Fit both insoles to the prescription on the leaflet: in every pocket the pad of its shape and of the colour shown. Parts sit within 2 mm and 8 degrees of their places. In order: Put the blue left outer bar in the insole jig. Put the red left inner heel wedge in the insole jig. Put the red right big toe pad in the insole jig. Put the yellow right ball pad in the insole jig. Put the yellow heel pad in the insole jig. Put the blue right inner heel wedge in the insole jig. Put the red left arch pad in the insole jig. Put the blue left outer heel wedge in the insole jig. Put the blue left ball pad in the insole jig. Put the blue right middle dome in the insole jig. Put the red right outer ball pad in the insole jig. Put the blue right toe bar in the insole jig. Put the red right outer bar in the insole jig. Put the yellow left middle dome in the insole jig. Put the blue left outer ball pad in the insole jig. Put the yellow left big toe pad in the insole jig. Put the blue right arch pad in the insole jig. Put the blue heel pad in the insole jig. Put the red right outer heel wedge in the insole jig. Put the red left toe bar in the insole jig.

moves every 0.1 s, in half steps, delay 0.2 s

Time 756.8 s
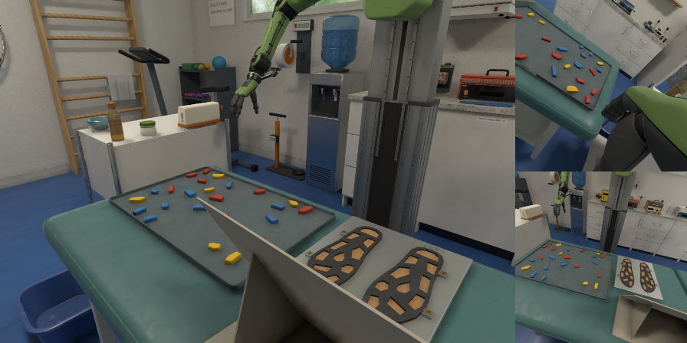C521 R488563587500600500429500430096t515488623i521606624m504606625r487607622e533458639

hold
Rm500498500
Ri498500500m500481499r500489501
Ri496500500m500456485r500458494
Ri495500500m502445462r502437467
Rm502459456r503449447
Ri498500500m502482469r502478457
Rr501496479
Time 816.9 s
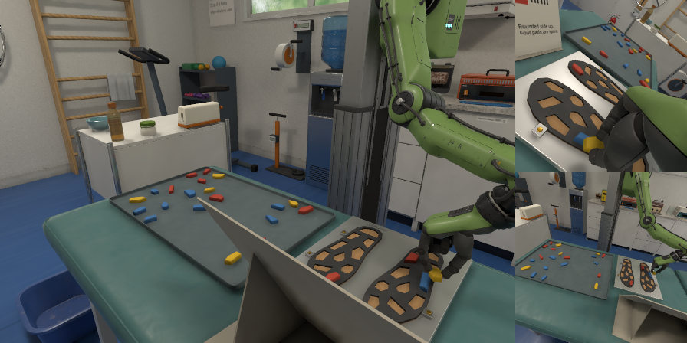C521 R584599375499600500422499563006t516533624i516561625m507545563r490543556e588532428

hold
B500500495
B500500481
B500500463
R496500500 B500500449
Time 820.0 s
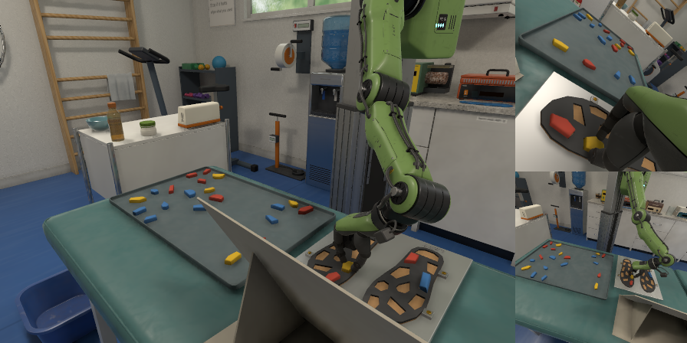C521 R546605389502600507442495581006t516532624i515561626m507545563r490543556e569526431

hold
Rt501509498i501491498m500500501
hold
Rt501505499i501495499m500500499
Rt501500500i500501500m500501500
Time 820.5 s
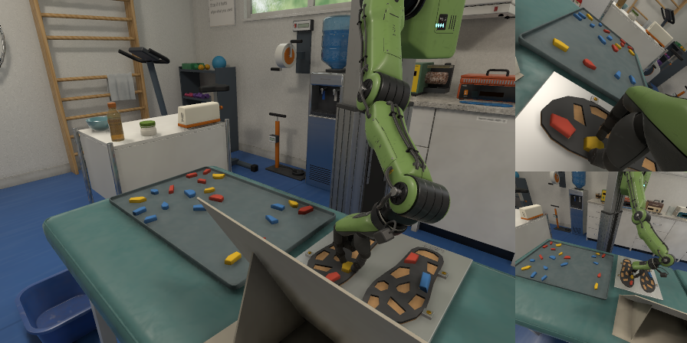C521 R546605389502600507442495581006t516532624i515561626m507544566r490542558e569526430

Rt500498500i500502500m500500501
Rt500497500i500503500m500500501
R501500502t500496500i500503500
hold
hold
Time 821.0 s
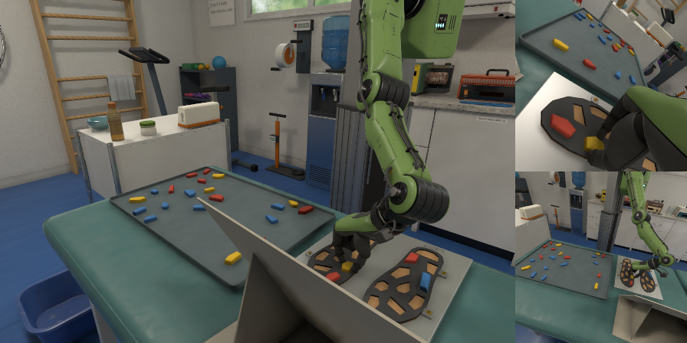C521 R546605389502600507442495581010t516529625i515564626m507544567r490542558e569526431

Rm500500501r500500501
Rm500499503r500499504
Rt499500500m500499504r500499505
Rm500499504r500499505
Rm499499503r500500504
Rm499500502
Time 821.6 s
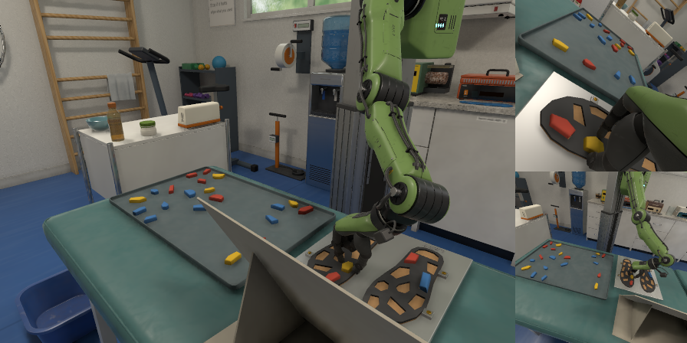C521 R546605389502600507442495581013t516527625i515566626m507543570r490541563e569526431

R500498500m500500502r500500501
R500496500500500500500
R500492500501500502500m500501502
R500486500
R500480500502500504500
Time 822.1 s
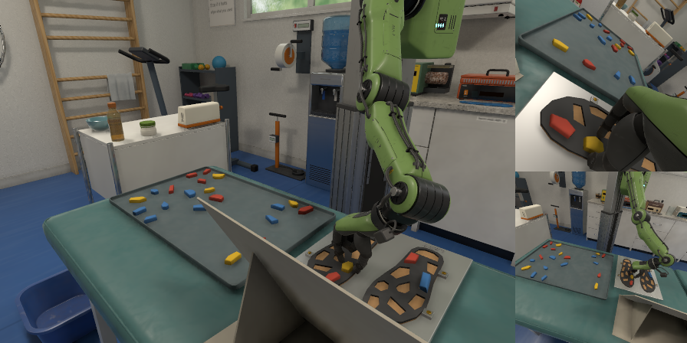C521 R546605389502600508442495581013t515527625i515566626m507543573r490540566e568527431

R480474497499496503500
R445474485495490503500
R427478481492486502500
R435486484492486502500
R459494490494490501500
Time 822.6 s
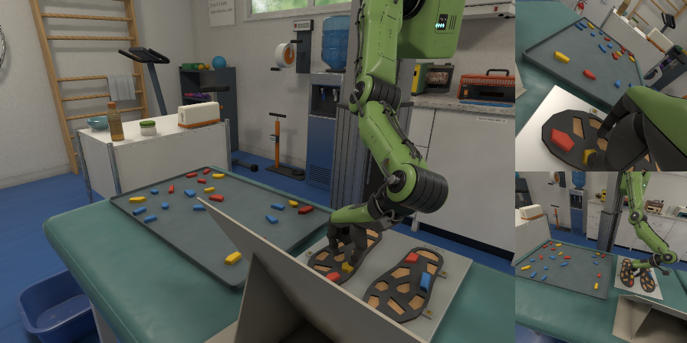C521 R538599387499600505438495578013t515527625i515566626m506544574r490540566e562527434

R482498496498496501500
hold
hold
B500500499
B498500494
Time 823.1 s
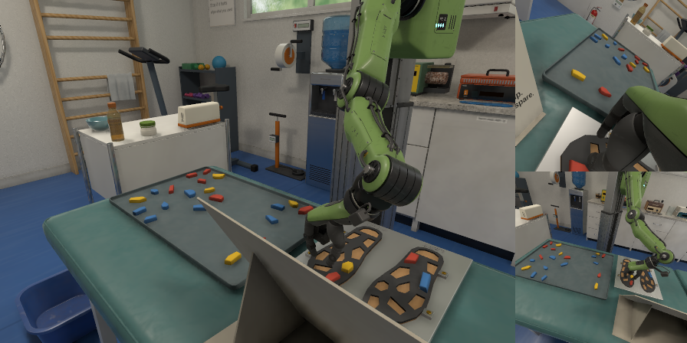C521 R531597385498600502434497575013t515527625i515566626m506544574r490540566e559526434

B495500484
R501498502 B491500472
R497498504 B488500460
B485501450
B482501442
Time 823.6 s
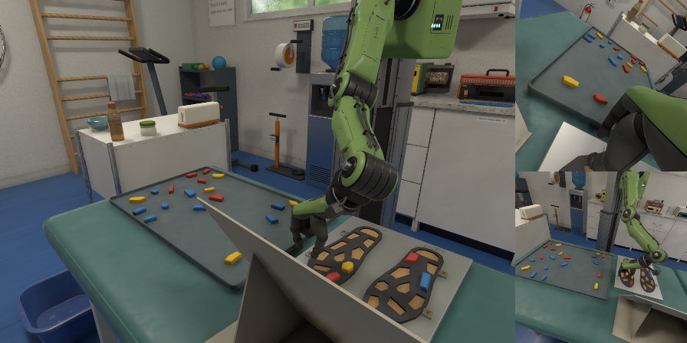C521 R519597396498600503440497580013t515527625i515566626m506544574r490540566e551527443

B480501436
R500500500 B479501430
B477502425
B476502424
R499498503 B476502424
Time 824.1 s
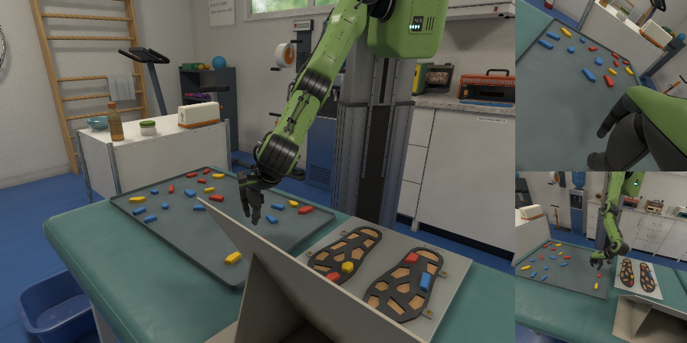C521 R488598436499600503462497592013t515527625i515566626m506544574r490540566e531527473

R501498502 B477502426
B478502429
B479502434
B481501440
R502498499 B484501448
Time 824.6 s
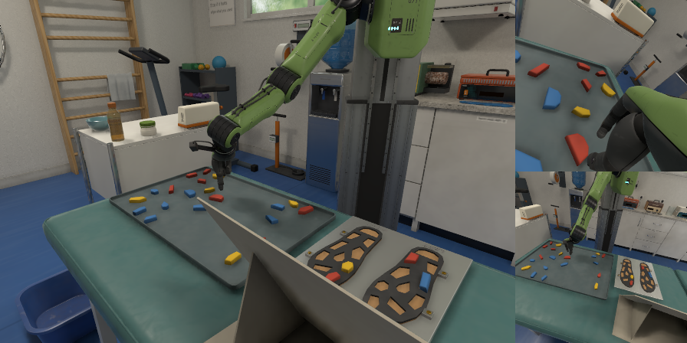C521 R467597488500600503489497599013t515527625i515566626m506544574r490540566e518527512

B487501456
B490501466
R501500497 B493501478
B497501490
R503500496
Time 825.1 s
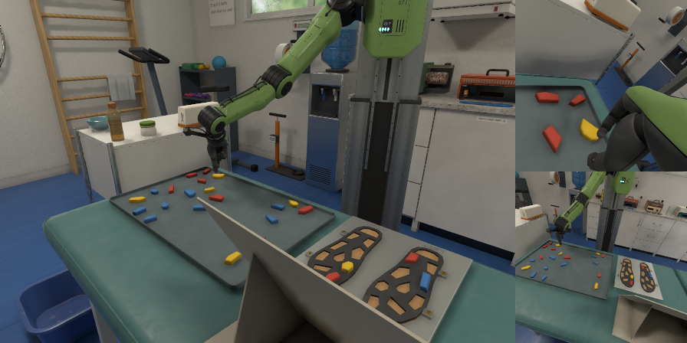C521 R462597518500600503504497600013t515527625i515566626m506544574r490540566e516526533

hold
hold
hold
R498514521503504501500i500501500 B500500500
R497530538504508500500t500493500i500507500
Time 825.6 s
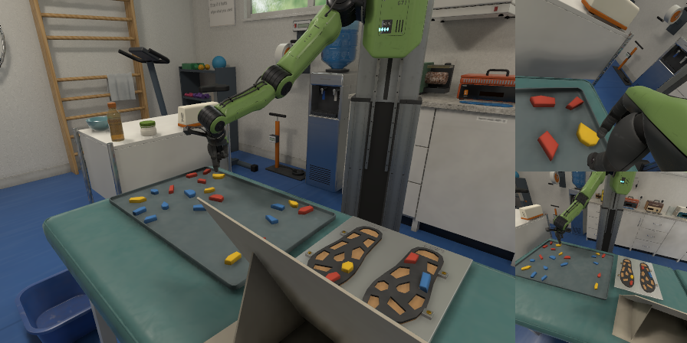C521 R462597518500600503505497600013t515527625i515566626m506544574r490540566e516527534

R496530536504508498500
R498522526
R499518516
R501518511498500501500
R500516504
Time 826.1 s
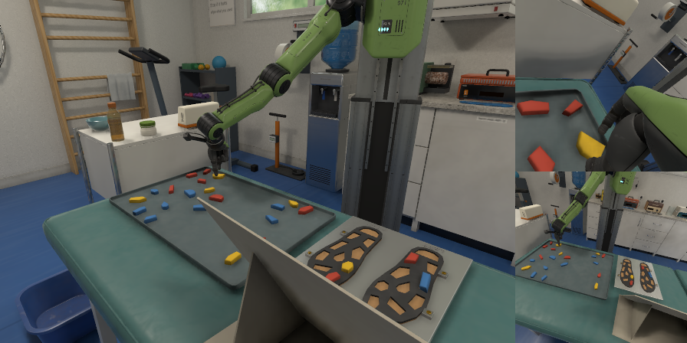C521 R461604526501600505509495599023t515520625i516573626m506544574r490540566e515525533

R499516503497500499500
R499514503497500499500
R500510500498500501500
hold
R500500500
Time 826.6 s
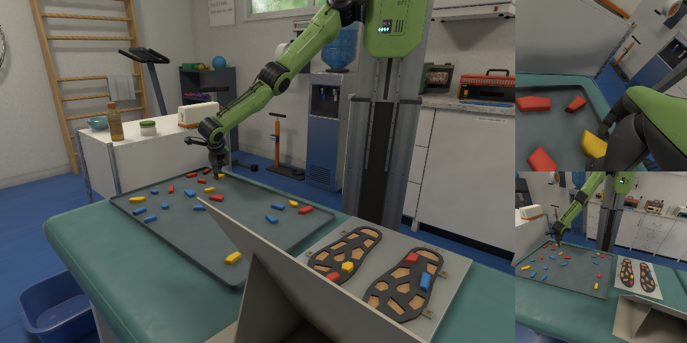C521 R461608527501600503509497600023t515520625i516573626m506544574r490540566e514524531

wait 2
Rt500505500i499494500
Rt500506500
Rt500506500i500493500
Rt500505500i501492500
Rt500505500i501492500
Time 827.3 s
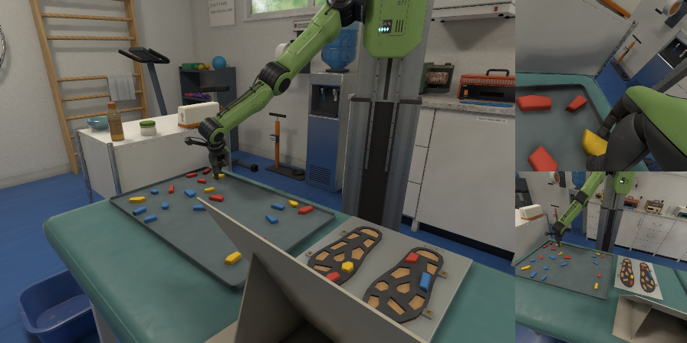C521 R461608527501600503509497600015t515525625i515568626m506544574r490540566e514524531

Rt500503499i500495498
Rt501507498i501492497m500500498r500500499
Rt501512497i501488496m500500497r500500497
Rt501513497
R500496500t501513497i502488497m500500497r500500497
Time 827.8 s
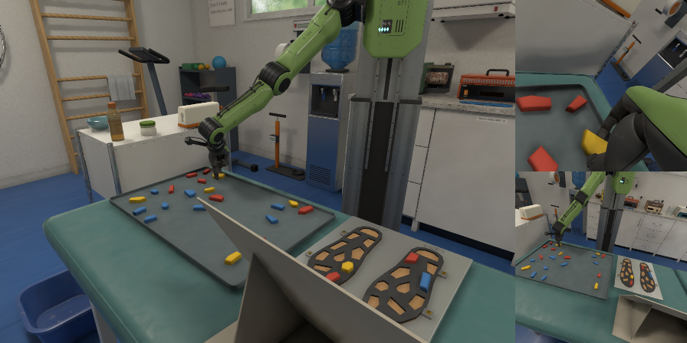C521 R461608527501600503509497600013t515526625i515564625m506544573r490540564e514524531

R500490500502500499500m500500497r500500497
R500482500504500500500m500500497
R502476499504496500500m500500497r500500497
R500482500503480496500
R496492502497462495500m500500497r500501497
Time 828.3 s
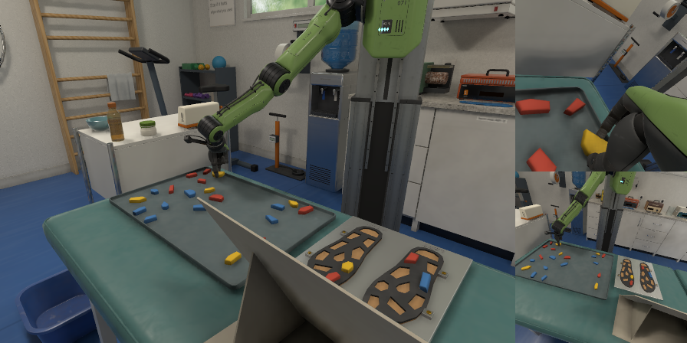C521 R461605527501600505508495600013t515526625i516564626m506544568r490541560e515526534

R497498504495452496500
R501496502496448497500m500500497
R505494502496446500500m500500497r499501499
R506494504496442500500
R509492504497442499500
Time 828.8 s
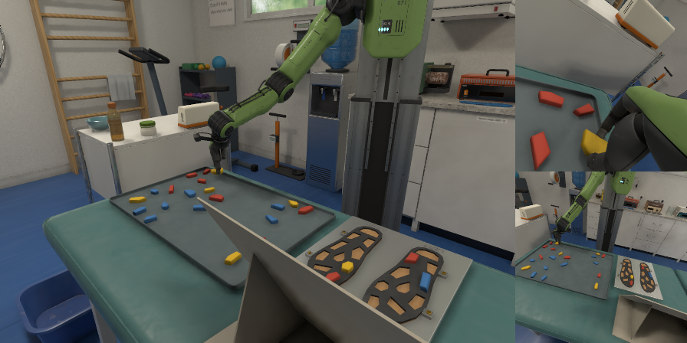C521 R461603528502600503464497593013t515526625i516564626m507544564r490542557e521534552

R512490501498442501500
R513488500497442504500
R514486502499444503500
R515488499501452502500
R513492498499464503500
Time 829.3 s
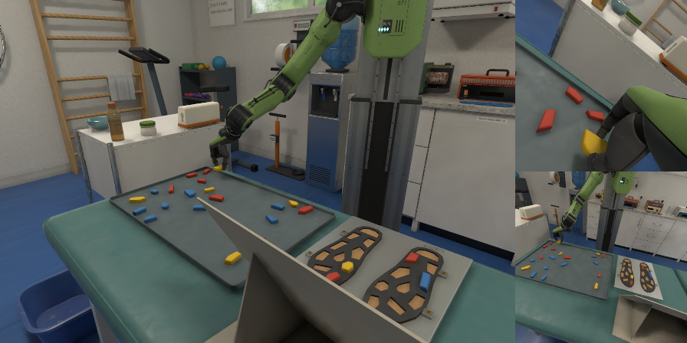C521 R464600529499600503420497560013t515526625i516564626m507544563r489542557e525535573

R508496498499482503500
R502500499500496500500
hold
hold
hold
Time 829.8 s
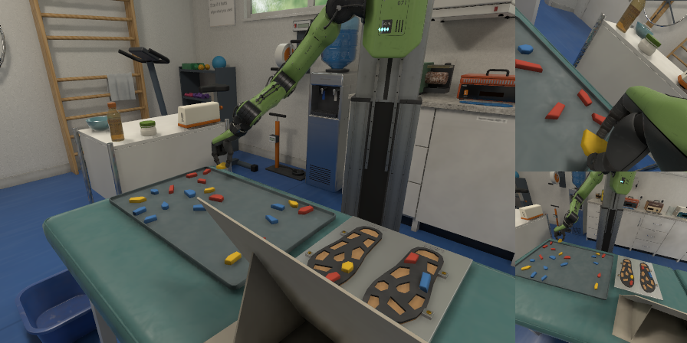C521 R466599528497600503411497546013t515526625i516564626m507544563r489542557e525534579

hold
Rt502513497i501489497m500501500r500501499 B500500502
B500500507
B500500516
B500500525
R501498497 B500500533
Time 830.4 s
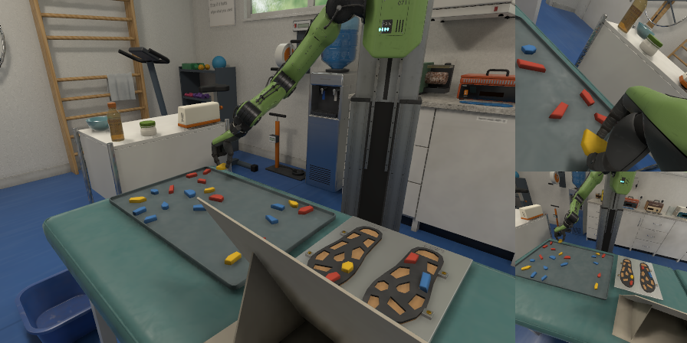C521 R466599525497600502410497544013t516526625i515564626m507545563r489543556e525534577

B500500540
B500500546
R502500499500498500500 B500500553
B500500560
B500500565
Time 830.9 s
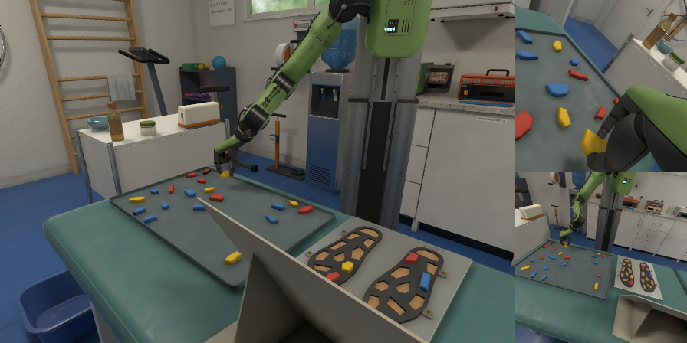C521 R473599500497600502404497529013t516526625i515564626m507545563r489543556e522534561

B500500569
B500500573
R500498500 B500500577
B500500579
B500500581
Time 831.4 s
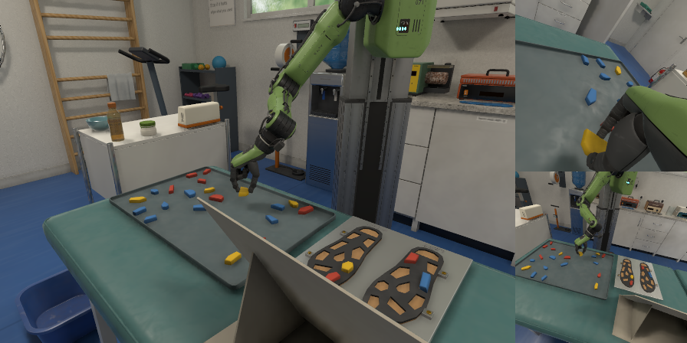C521 R493599463497600501400497502013t516526625i515564626m507545563r489543556e524534535

R502500499 B500500582
B499500582
B499500580
B500500579
Rt500513497 B500500577
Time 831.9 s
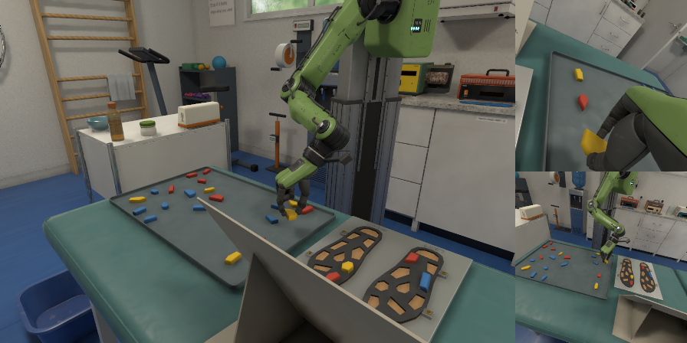C521 R527599429497600500404497471013t516526625i515564626m507545563r489543556e535534507

B500500573
B500500569
B500500564
B500500558
B500500552
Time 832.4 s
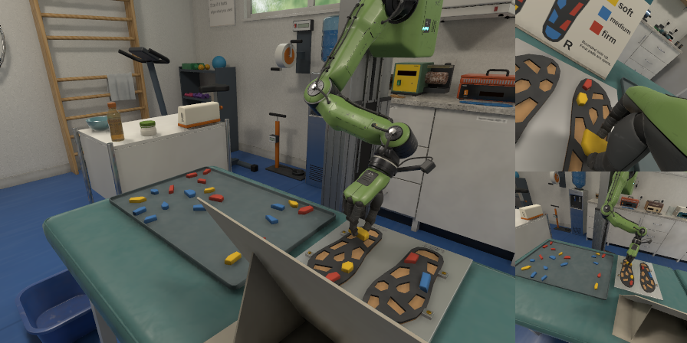C521 R565599409497600499416497446013t515527625i515564626m507545563r489543556e551534486

R498500501 B500500545
B500500538
B500500531
B500500523
B500500515
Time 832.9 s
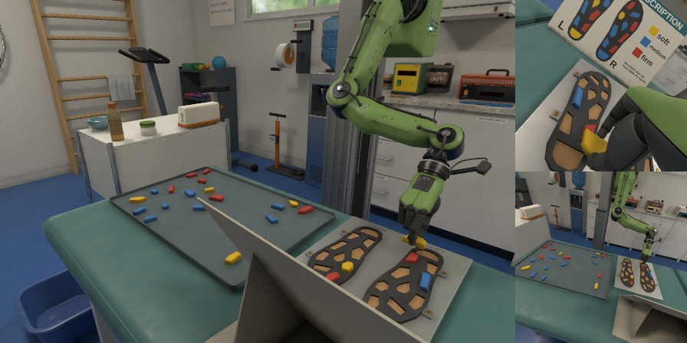C521 R590599402497600498426497433013t515527625i515564626m507545563r489543556e563534475

R498500501
hold
hold
hold
hold
